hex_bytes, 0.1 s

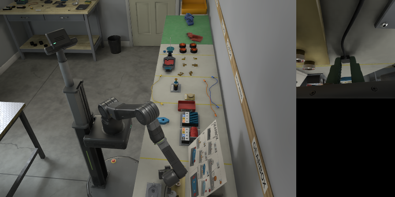R 48 1327 913, -5 70 71, -100 0 -6, 16. Base. Camera 1350, -3 63 78, 100 5 0

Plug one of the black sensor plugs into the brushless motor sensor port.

75280B72C81087B7F3FFF800800800
